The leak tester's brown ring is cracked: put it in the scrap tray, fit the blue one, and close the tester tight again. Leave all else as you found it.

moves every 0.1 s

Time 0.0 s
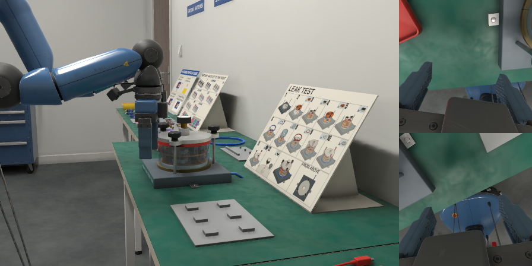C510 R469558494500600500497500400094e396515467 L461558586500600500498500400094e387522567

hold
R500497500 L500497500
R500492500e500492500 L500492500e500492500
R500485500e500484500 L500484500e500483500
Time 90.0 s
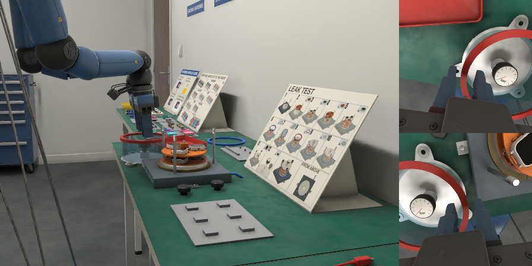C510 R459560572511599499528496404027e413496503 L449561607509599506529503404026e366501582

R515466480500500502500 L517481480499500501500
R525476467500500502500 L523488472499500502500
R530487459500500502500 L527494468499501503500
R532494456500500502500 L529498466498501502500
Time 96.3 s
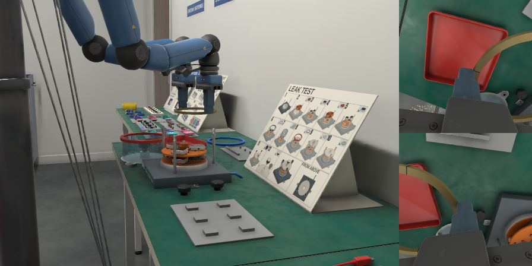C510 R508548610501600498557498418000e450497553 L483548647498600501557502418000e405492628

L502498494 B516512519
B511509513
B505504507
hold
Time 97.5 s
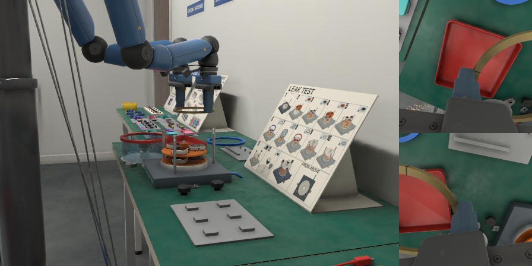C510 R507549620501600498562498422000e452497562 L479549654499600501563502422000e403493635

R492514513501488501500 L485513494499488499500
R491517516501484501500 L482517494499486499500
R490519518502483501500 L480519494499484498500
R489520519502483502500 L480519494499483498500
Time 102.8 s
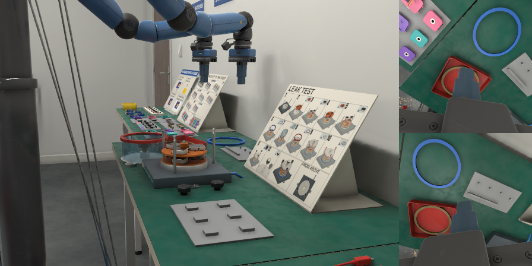C510 R541523651500600500577500436000e484467594 L505523681499600500577500436000e429471651

R513472505500506500500 L519472512501506499500
R506478502500505500500 L511478507500504499500
R501484500500503500500 L505484504500503500500
R500491500 L502491502
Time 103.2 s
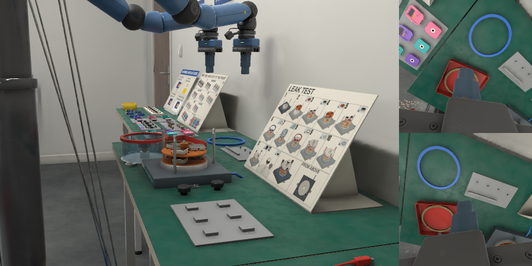C510 R543514652499600500573500431000e487461596 L510514684500600500572500431000e435462654

R500496500
hold
hold
hold
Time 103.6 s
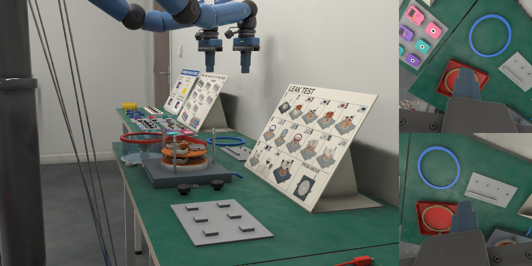C510 R543514652499600500573500431000e487461596 L510514684500600500573500431000e436462655

R500502499 L500502499
R500507499e500507500 L499506499e499508500
R499512500e500513500 L499511500e499514500
R500515500e500518501 L500516500e500518500
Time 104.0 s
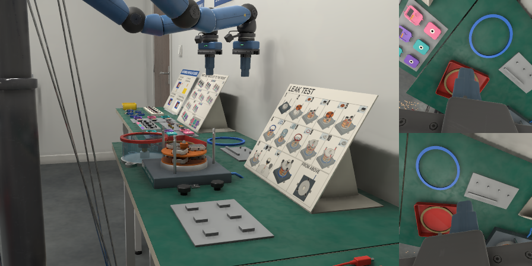C510 R543518652499600500573500431000e487464596 L509518684500600500573500431000e435465654

R500519501e500520500 L501519500e500520500
R500524500e500521500 L500524500e500522500
R500526500e500521500 L500526500e499521500
R500524500e500521500 L500524500e499521500
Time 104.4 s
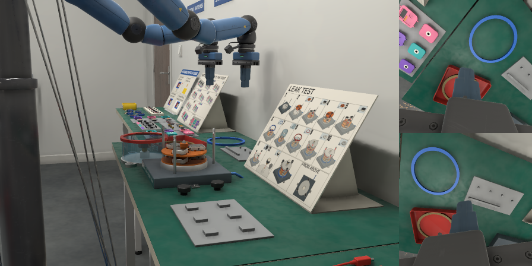C510 R543529652499600500573500431000e487473596 L510529684500600500573500431000e436474654

R499521499e500521500 L500520500e500521500
R499519499e500521500 L499519500e499521500
R500520500e500520500 L499520500e499521500
R500519500e500520500 L500520500e500521500
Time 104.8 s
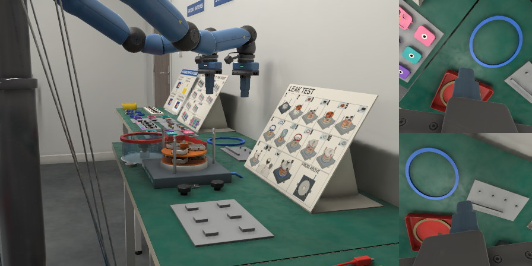C510 R543538652499600500573500431000e487482596 L509538684500600500573500431000e435483654

R500519500e500521500 L500520500e500521500
R500521500e500521500 L500520500e500521500
R500522500e500521500 L500521499e500521500
R499519500e500521500 L500520499e500521500
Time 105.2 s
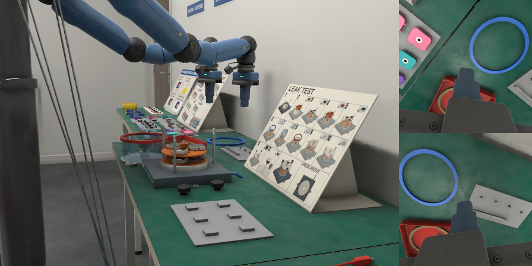C510 R543548652499600500573500431000e487492596 L510548684500600500573500431000e436492654

R499519500e500521500 L499520500e499521500
R500521500e500520500 L499520500e499521500
R500521499e500520500 L500520500e500521500
R500520499e500521500 L500520500e500521500
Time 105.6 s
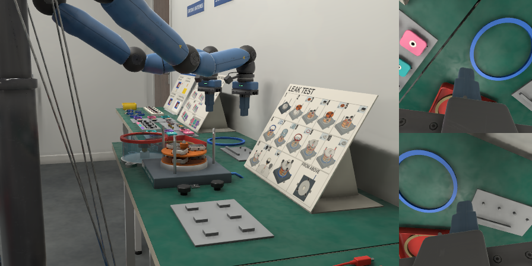C510 R543557652499600500573500431000e487501596 L510557684500600500573500431000e435502654

R500520500e500521500 L500520500e500521500
R500520500e500521500 L500521500e500521500
R499519500e500521500 L500520500e500521500
R499520500e500521500 L500520500e500521500
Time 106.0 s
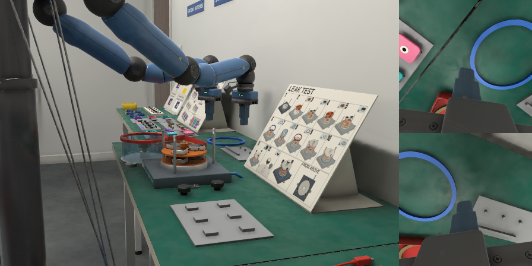C510 R543566652499600500573500431000e487510596 L510566684500600500573500431000e436511654

R500521500e500521500 L500520500e500521500
R500519500e500521500 L500518500e500522500
R500514500e500520500 L500514500e500521500
R500509500e500514500 L500510500e500515500
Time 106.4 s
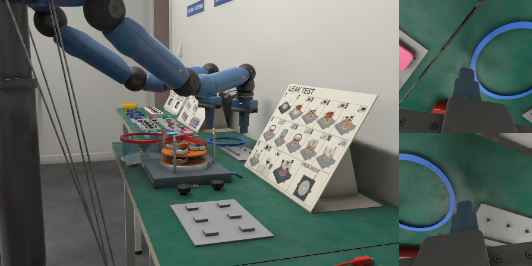C510 R543573652499600500573500431000e487520596 L510574684500600500573500431000e436520655

R500504500
L499501499
hold
hold
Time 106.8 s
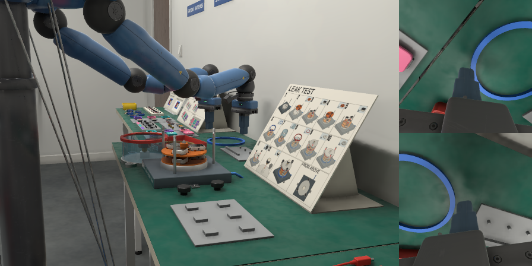C510 R543574652499600500573500431000e487521596 L509574684500600500573500431000e436522654

L500500500
R500501500
R500505501 L500505501
R501512503 L500512503
R501518505500501499500 L501518505
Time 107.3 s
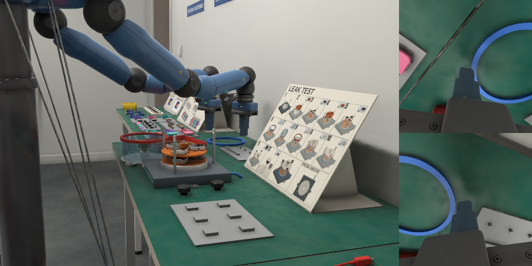C510 R544577653499600500573500431000e487520596 L510577685500600500573500431000e436521655

R501522505 L501521505499500499500
R501519504 L501519504
R501513502 L500513502
R500507500 L500506500
